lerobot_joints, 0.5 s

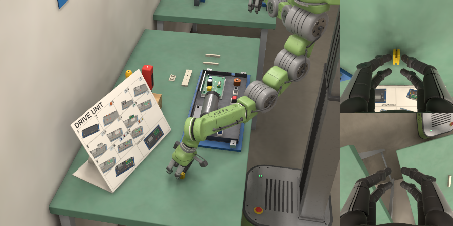R joints 66 7 60 51 107 163 -35, 279 -632 169, 0 0 -100, 24 97 0, 19, tips 18 -18 146, 18 18 147, -18 17 147, -18 -17 146. L joints 48 15 36 46 161 111 -17, 487 539 28, 28 -13 -95, 40 92 -1, 20, tips 18 18 147, 18 -18 147, -18 -18 146, -18 18 146. Torso joints 774. Base. Camera 247 1752 1246, 17 -78 -61, -98 -20 -2
{"right_j1.pos": 65.7, "right_j2.pos": 7.3, "right_j3.pos": 59.7, "right_j4.pos": 50.9, "right_j5.pos": 106.7, "right_j6.pos": 163.0, "right_j7.pos": -35.1, "right_grip.pos": 15, "right_thumb_x.pos": 18.4, "right_thumb_y.pos": -17.6, "right_thumb_z.pos": 146.2, "right_index_x.pos": 18.4, "right_index_y.pos": 17.8, "right_index_z.pos": 146.6, "right_middle_x.pos": -18.4, "right_middle_y.pos": 17.0, "right_middle_z.pos": 146.8, "right_ring_x.pos": -18.4, "right_ring_y.pos": -17.1, "right_ring_z.pos": 146.2, "left_j1.pos": 48.2, "left_j2.pos": 14.6, "left_j3.pos": 35.6, "left_j4.pos": 46.4, "left_j5.pos": 161.2, "left_j6.pos": 111.0, "left_j7.pos": -16.6, "left_grip.pos": 16, "left_thumb_x.pos": 18.2, "left_thumb_y.pos": 18.0, "left_thumb_z.pos": 146.5, "left_index_x.pos": 18.4, "left_index_y.pos": -17.7, "left_index_z.pos": 146.8, "left_middle_x.pos": -18.4, "left_middle_y.pos": -18.1, "left_middle_z.pos": 146.4, "left_ring_x.pos": -18.4, "left_ring_y.pos": 17.9, "left_ring_z.pos": 146.5, "t1.pos": 773.7, "forward.pos": 0.0, "left.pos": 0.0, "turn_left.pos": 0.0}

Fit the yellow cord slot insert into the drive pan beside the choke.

{"right_j1.pos": 65.6, "right_j2.pos": 7.3, "right_j3.pos": 59.6, "right_j4.pos": 50.9, "right_j5.pos": 106.7, "right_j6.pos": 163.0, "right_j7.pos": -35.1, "right_grip.pos": 15, "right_thumb_x.pos": 18.3, "right_thumb_y.pos": -17.7, "right_thumb_z.pos": 146.2, "right_index_x.pos": 18.4, "right_index_y.pos": 17.9, "right_index_z.pos": 146.5, "right_middle_x.pos": -18.4, "right_middle_y.pos": 16.6, "right_middle_z.pos": 146.7, "right_ring_x.pos": -18.4, "right_ring_y.pos": -16.7, "right_ring_z.pos": 146.0, "left_j1.pos": 48.1, "left_j2.pos": 14.5, "left_j3.pos": 35.7, "left_j4.pos": 46.5, "left_j5.pos": 161.2, "left_j6.pos": 111.0, "left_j7.pos": -16.5, "left_grip.pos": 7, "left_thumb_x.pos": 19.2, "left_thumb_y.pos": 14.0, "left_thumb_z.pos": 146.7, "left_index_x.pos": 18.4, "left_index_y.pos": -13.3, "left_index_z.pos": 147.1, "left_middle_x.pos": -18.4, "left_middle_y.pos": -9.5, "left_middle_z.pos": 146.5, "left_ring_x.pos": -18.4, "left_ring_y.pos": 9.2, "left_ring_z.pos": 146.5, "t1.pos": 773.7, "forward.pos": 0.0, "left.pos": 0.0, "turn_left.pos": 0.0}
